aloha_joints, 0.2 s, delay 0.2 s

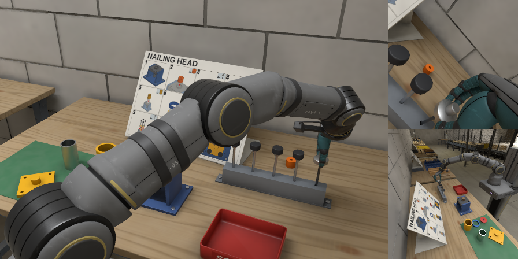R joints 27 62 -12 47 42 46 -56, 630 -279 131, 0 0 -100, 100 4 0, 29, tips 13 18 104, 20 60 105, 6 59 105. Torso joints 568. Base. Camera -174 -268 605, 82 33 -47, 38 -92 0
[0.478, 1.081, -0.205, 0.818, 0.737, 0.806, -0.973, 0.36, 0.013, 0.018, 0.104, 0.020, 0.060, 0.105, 0.006, 0.059, 0.105, 0.568, 0.000, 0.000, 0.000]

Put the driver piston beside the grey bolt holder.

[0.493, 1.106, -0.190, 0.801, 0.748, 0.807, -0.983, 0.17, 0.014, 0.031, 0.101, 0.019, 0.052, 0.103, 0.005, 0.052, 0.103, 0.568, 0.000, 0.000, 0.000]
